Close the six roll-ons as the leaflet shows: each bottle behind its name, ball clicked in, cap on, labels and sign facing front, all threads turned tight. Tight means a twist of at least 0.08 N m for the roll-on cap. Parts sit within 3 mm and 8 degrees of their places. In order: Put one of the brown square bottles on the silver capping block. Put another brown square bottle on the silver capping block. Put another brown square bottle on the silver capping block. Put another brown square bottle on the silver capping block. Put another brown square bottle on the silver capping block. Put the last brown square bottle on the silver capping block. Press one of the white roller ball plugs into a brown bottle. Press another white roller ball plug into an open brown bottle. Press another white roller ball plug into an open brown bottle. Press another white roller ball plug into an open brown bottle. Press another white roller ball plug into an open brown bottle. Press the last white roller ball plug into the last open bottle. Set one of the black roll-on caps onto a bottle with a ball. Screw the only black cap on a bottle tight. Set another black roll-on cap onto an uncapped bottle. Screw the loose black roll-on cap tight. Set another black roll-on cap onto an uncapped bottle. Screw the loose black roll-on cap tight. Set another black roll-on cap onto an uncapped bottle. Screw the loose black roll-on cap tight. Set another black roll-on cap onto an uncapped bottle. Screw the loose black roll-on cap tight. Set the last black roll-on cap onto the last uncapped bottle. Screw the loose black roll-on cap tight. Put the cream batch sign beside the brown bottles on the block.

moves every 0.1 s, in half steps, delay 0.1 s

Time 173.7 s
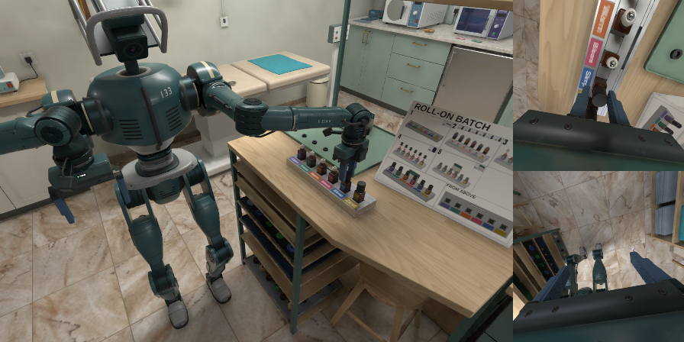C537 R404615371500600500414500448110e331572365 L567649436500600499581500559032e493587426

L501500502500388500500
L500500500500430500500
L500500500498472501500
hold
L500500500500500500500
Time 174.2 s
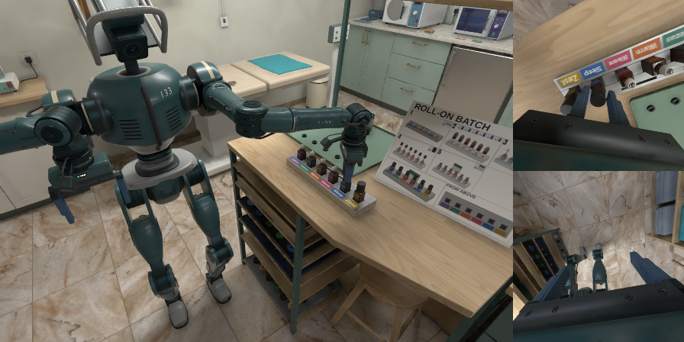C537 R404615371500600500414500448110e331572365 L567649436500600500506500600032e493588426

L500500500500510500468
L500500500500550500500
L500500500500594500500e498490501
L499500498500616500500
L499500498500622500500
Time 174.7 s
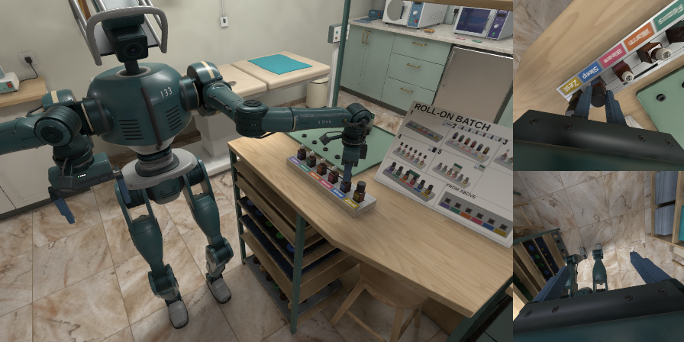C537 R404615371500600500414500448110e331572365 L567649437500600500540500592024e494587426

L499500498500622500500
L497500499500620500500
L497502497500622500500
L497502497499622503500
L495502497499622503500
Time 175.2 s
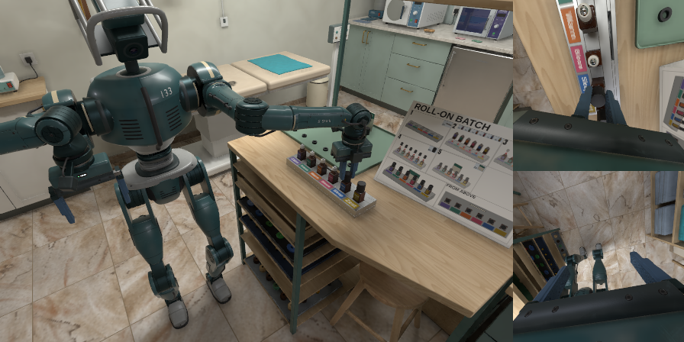C537 R405615371500600500414500448110e331572365 L568650437501600500600499506024e493586426

L494502496499622503500e501488502
L492502496501622502500
L493502498501620504500
L494502500501622504500
L496502499501622504500
